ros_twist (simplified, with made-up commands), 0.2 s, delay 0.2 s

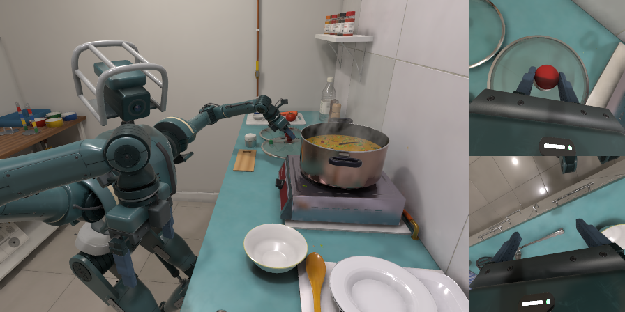R 325 -347 1046, 0 0 -100, 0 100 0, 110. L 447 560 964, 52 40 -75, 61 -79 0, 44. Base. Camera 603 -660 1411, -30 86 -41, 95 32 -3

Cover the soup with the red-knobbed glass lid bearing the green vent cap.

right_twist: {linear: {x: 0.000, y: 0.000, z: 0.000}, angular: {x: 0.00, y: 0.00, z: 0.00}}
right_gripper: {position: 0.110}
left_twist: {linear: {x: 0.001, y: -0.006, z: 0.231}, angular: {x: -0.02, y: 0.04, z: -0.25}}
left_gripper: {position: 0.034}
cmd_vel: {linear: {x: 0.000, y: 0.000}, angular: {z: 0.00}}
